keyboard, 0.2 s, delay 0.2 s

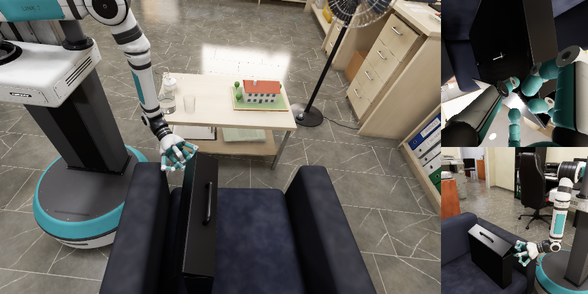R -80 700 493, 59 37 -72, 52 -85 -1, 20, tips 0 0 147, 26 -8 108, 16 22 108, -16 22 108, -25 -8 108. Camera 1312, 5 75 66, 100 -7 0

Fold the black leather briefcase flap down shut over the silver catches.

> d5 f10 x1
